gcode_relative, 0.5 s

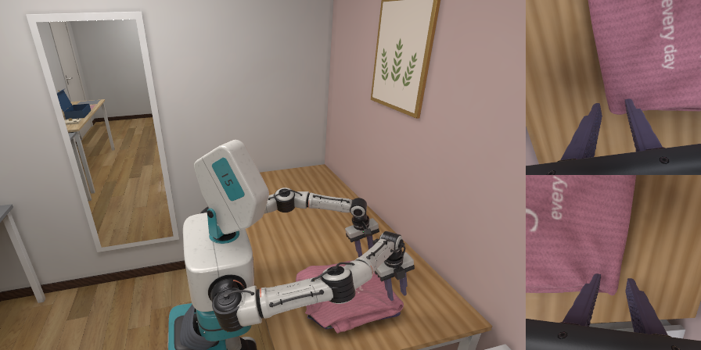R 678 -138 98, 24 -1 -97, 97 -2 24, 42. L 682 96 97, 23 0 -97, -97 2 -23, 39. Base. Camera -7 -938 1050, 20 88 -43, 97 -24 -3

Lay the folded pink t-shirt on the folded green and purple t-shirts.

T1 G91 G1 X0.5 Y0.4 Z30.0 A0.0 B-0.7 C0.0 S48.1
T2 G91 G1 X1.0 Y0.4 Z30.0 A-0.1 B-1.0 C0.0 S43.4
